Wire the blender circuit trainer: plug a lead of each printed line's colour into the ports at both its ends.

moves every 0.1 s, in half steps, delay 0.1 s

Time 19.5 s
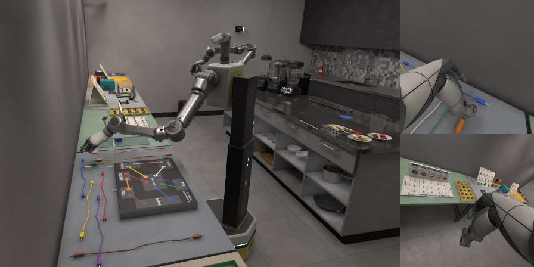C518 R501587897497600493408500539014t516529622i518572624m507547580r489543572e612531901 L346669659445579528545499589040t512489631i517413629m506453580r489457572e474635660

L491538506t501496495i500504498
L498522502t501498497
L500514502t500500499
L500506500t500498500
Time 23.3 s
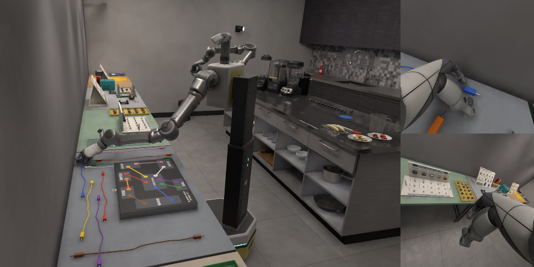C518 R501587897497600493408500539014t516529622i518572624m507547580r489543572e612531901 L337688664447578532552500585026t515479622i517420623m506453580r489457571e465638672

L502504498
L502506498t500501501e496496499
L502508498
L502510498
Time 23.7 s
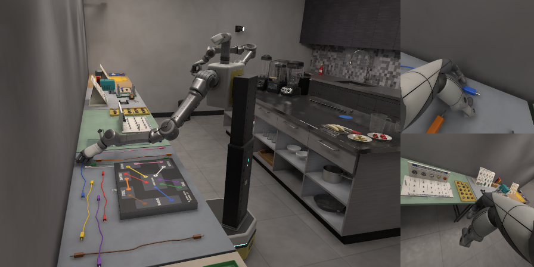C518 R501587897497600493408500539014t516529622i518572624m507547580r489543572e612531901 L337688664447578533552500585025t515478621i517420623m506453580r489457571e464637672

L502500498
Lt500501502
L500500498
Lt500502501
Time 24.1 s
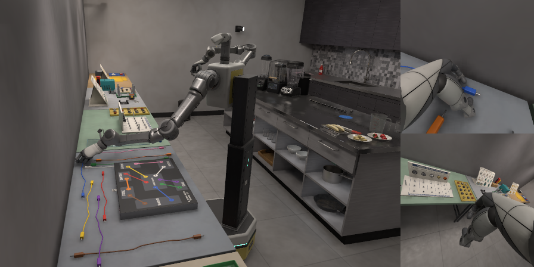C518 R501587897497600493408500539014t516529622i518572624m507547580r489543572e612531901 L337688664447578533552500585026t515479622i517420623m506453580r489457571e464637671

hold
hold
Lt500497500i500503500
L500504500498502500500t501495500i501505500
L500506500
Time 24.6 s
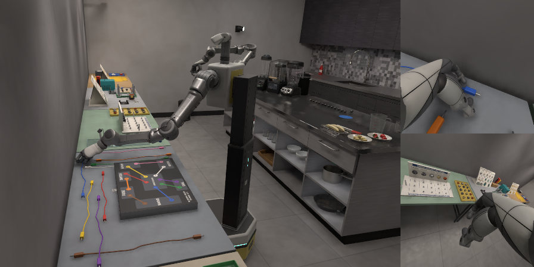C518 R501587897497600493408500539014t516529622i518572624m507547580r489543572e612531901 L337688664447578533553500585024t515478622i517421623m506453580r489457571e464637671

Lt501495500i501505500
L502506498t501496500i500505500
L502508498t501496500i500505500
Lt500496500i500505500
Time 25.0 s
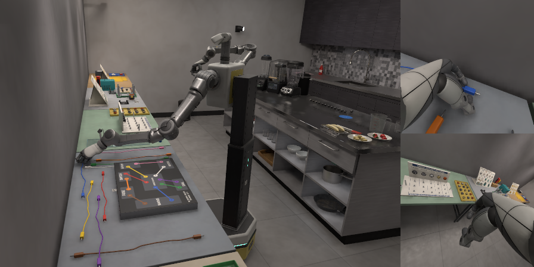C518 R501587897497600493408500539014t516529622i518572624m507547580r489543572e612531901 L336688664448579533553500585016t516473621i518427623m506453580r489457571e464637671

Lt500496501i500505500
hold
Lt500497501i500504500
L500508498t501496501i501505501
